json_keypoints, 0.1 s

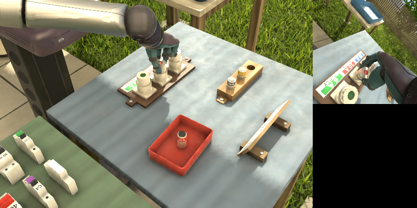R 453 72 62, -1 0 -100, -21 98 1, 25, tips 4 26 123, 27 62 124, 7 69 126, -10 43 56, -22 42 51. Camera 937 -513 659, -46 54 -71, 79 62 -5
{"arm": {"points": [454.3, 71.5, 182.5, 458.0, 50.2, 62.4, 448.5, 93.7, 62.6], "thumb": [4.3, 26.3, 122.7], "index": [26.7, 62.5, 124.3], "middle": [7.2, 69.3, 126.0], "ring": [-10.5, 42.9, 55.7], "little": [-21.9, 41.7, 50.6]}}

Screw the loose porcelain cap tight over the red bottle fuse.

{"arm": {"points": [456.4, 72.4, 184.0, 461.5, 47.1, 64.1, 451.0, 97.3, 64.0], "thumb": [3.3, 21.3, 122.7], "index": [25.7, 66.5, 124.3], "middle": [7.2, 73.3, 126.0], "ring": [-10.2, 42.6, 55.8], "little": [-21.5, 41.7, 50.5]}}
